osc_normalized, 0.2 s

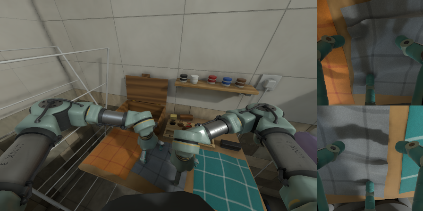R 357 -120 25, 15 -7 -99, -83 -55 -8, 98, tips 0 -54 146, 47 27 147, -55 31 146. L 453 18 25, 15 -7 -99, 5 -100 8, 95, tips 0 54 147, 47 -27 147, -51 -29 147. Base. Head -3 33. Camera 116 -6 532, 83 -5 -55, -6 -100 0

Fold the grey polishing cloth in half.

[0.027, -0.012, 0.048, -0.005, -0.015, -0.001, -0.49, 0.000, 0.000, 0.000, 0.000, 0.000, 0.000, 0.000, 0.000, 0.000, 0.011, -0.003, 0.046, 0.000, 0.000, 0.000, -0.40, 0.000, 0.000, 0.000, 0.000, 0.000, 0.000, 0.000, 0.000, 0.000, -0.002, 0.001, 0.001, 0.000, 0.000]
